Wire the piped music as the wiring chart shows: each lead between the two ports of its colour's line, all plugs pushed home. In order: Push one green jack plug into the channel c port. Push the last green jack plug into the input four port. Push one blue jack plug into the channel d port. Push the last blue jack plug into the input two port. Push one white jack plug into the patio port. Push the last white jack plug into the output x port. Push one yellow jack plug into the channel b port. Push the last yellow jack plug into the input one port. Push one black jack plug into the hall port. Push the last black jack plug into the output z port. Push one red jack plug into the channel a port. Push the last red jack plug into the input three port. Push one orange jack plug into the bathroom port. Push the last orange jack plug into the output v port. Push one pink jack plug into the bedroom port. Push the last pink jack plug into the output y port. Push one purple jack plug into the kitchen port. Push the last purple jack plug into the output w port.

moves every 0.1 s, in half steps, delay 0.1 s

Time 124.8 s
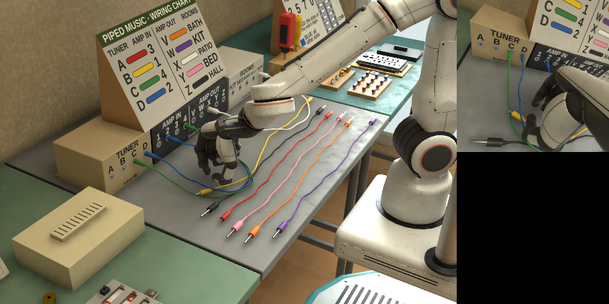C532 R492691536486598490442500581007t525546655i525587657m509562606r486558594l470556585e610573530

R488506489500464500500
R488506489500462500500
R488506489498466501500
R489506490499470503500
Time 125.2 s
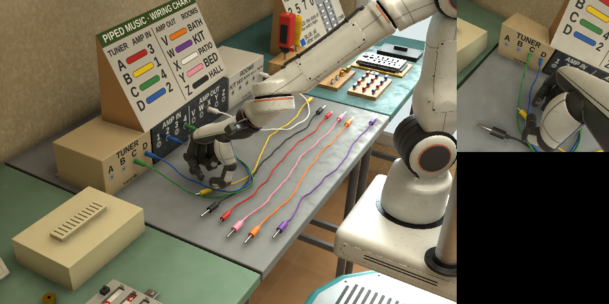C532 R489693533490599486420501560007t525546655i525587657m509562606r486558594l470556585e610573530

R491512494501474502500
R494520494500480500500
R496526498498490501500
R500524500
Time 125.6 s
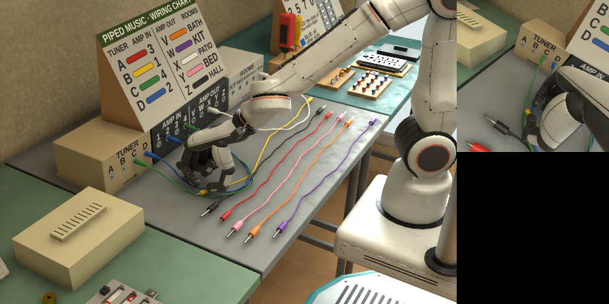C532 R487696532492599485412500548006t525547654i525587657m509562606r486558594l470556585e608573530

R506520501498506501500
R508514502500516500500t499498502
R510512501500524500500t498497503
R511510503499532498500t498495503
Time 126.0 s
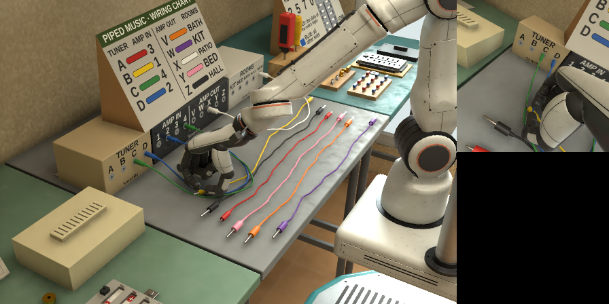C532 R487698532489598485417499556004t526549653i525587656m509562606r486558594l470556585e606573530

R512510504499536498500t498495503
R511508503500538500500t498496502
R513508502502536499500
R512508500501532497500
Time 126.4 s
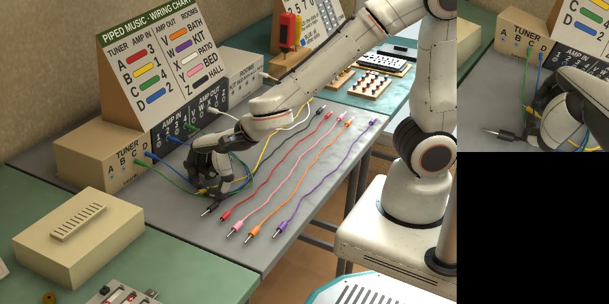C532 R488698532486598489435499576010t523544656i525589657m509562606r486558594l470556585e604573529

R510510501499526498500
R511510503499522498500t501501499i500497500
R511508503501518497500t501502499
R510508501501512497500t501505499i500499500
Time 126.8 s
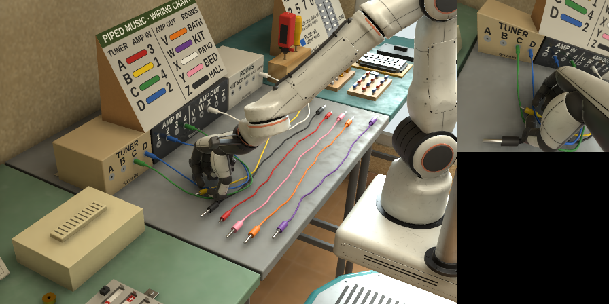C532 R489698533484598491448499585009t524545655i525589657m509562606r486558594l470556585e601573528

R510510501499506498500t501505500
R510510501499504498500t500504500
Rt500503500i499500500
hold
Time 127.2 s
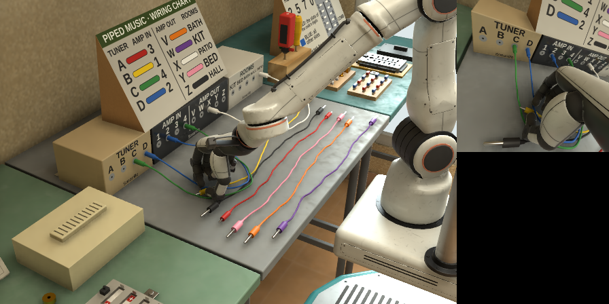C532 R489699533484598492450499587005t524550655i525590656m509562606r486558594l470556585e601573528

R508508502t500503499i499500500
Rt500499499i500499500m500500499
Rt500501498i500496499m500500497r500500497l500500498
Rt501504497i501493498m500499495r500500496l501500496
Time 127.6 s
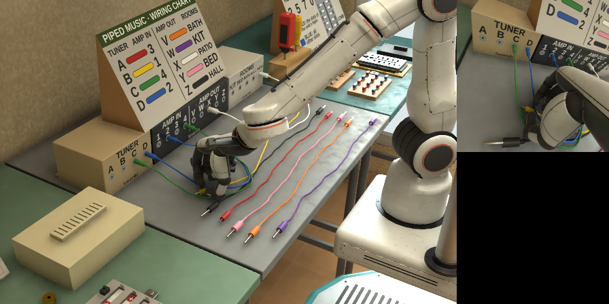C532 R489699533484598492450499587005t524551654i525591656m509562605r486558594l470556585e601574528

Ri501492498m500500495r500500496
Rm500500495r500500496l501501496
Rm500500496r500500496l501501496
Rm500500496r500501496
